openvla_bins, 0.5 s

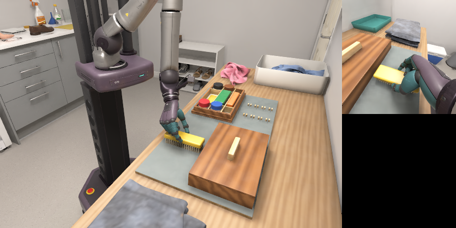R 47 79 851, 46 86 23, -46 45 -76, 29, tips 15 16 124, 15 76 125, 6 44 69, -10 41 61, -21 40 55. Base. Camera 1359, 0 -86 -51

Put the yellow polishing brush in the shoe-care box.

128 120 123 128 128 128 38 128 128 128 128 128 128 128 128 124 128 129 126 127 129 125 128 128 128
